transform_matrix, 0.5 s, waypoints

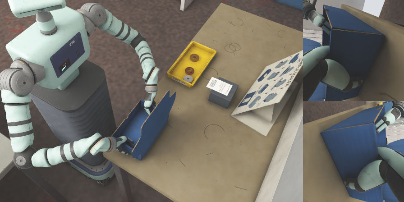R 469 -143 921, 51 -1 -86, 2 100 0, 8, tips 11 29 104, 18 49 104, 2 50 104. L 467 97 923, 53 -1 -85, 0 100 -1, 7, tips 12 -30 104, 17 -49 104, 4 -50 104. Base. Camera 816 -519 2063, -29 48 -83, 85 52 0
right matrix: -0.858 0.020 0.514 0.469 0.016 1.000 -0.012 -0.143 -0.514 -0.002 -0.858 0.921; gripper: 0.008; thumb: 0.011 0.029 0.104; index: 0.018 0.049 0.104; middle: 0.002 0.050 0.104
left matrix: -0.847 -0.001 0.531 0.467 -0.007 1.000 -0.011 0.097 -0.531 -0.013 -0.847 0.923; gripper: 0.007; thumb: 0.012 -0.030 0.104; index: 0.017 -0.049 0.104; middle: 0.004 -0.050 0.104
base: 0.000 0.000 0.000

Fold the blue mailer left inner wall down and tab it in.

right matrix: -0.902 -0.002 0.432 0.465 0.003 1.000 0.010 -0.143 -0.432 0.010 -0.902 0.953; gripper: 0.030; thumb: 0.012 0.019 0.104; index: 0.018 0.062 0.105; middle: 0.003 0.061 0.105
left matrix: -0.889 0.005 0.458 0.467 -0.003 1.000 -0.018 0.098 -0.458 -0.018 -0.889 0.950; gripper: 0.021; thumb: 0.012 -0.024 0.105; index: 0.017 -0.056 0.105; middle: 0.003 -0.055 0.105
